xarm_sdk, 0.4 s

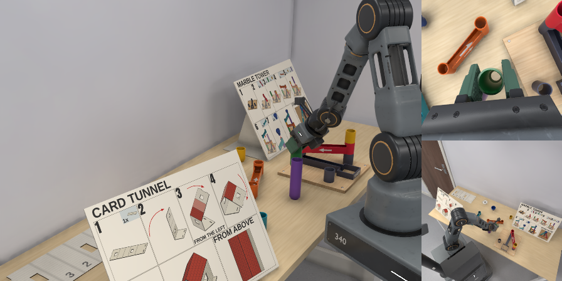R -6 -428 145, 8 -65 -76, -99 -11 -1, 32. Base. Camera 1011 681 765, -50 -78 -38, -84 54 0
arm.set_servo_cartesian([-6.3, -427.6, 145.5, -179.5, -40.7, -84.1])
arm.set_gripper_position(293)
base.move(0.0, 0.0, 0.0)

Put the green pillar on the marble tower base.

arm.set_servo_cartesian([-56.1, -394.8, 142.5, -179.9, -40.5, -96.8])
arm.set_gripper_position(2)
